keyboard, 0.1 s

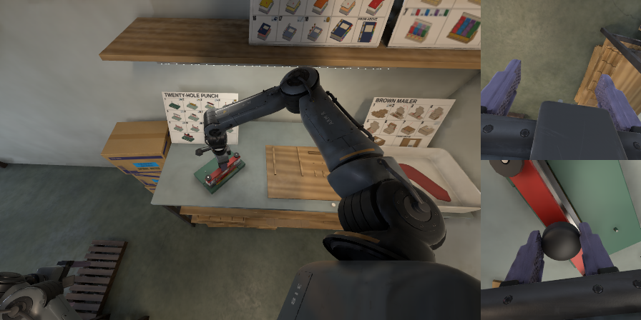R -91 686 408, 0 100 1, -40 -1 92, 44. L -537 657 -63, 0 100 0, 0 0 100, 94. Base. Camera 809, 0 85 53, 100 0 0

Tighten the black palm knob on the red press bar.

R> w1 e13 x10
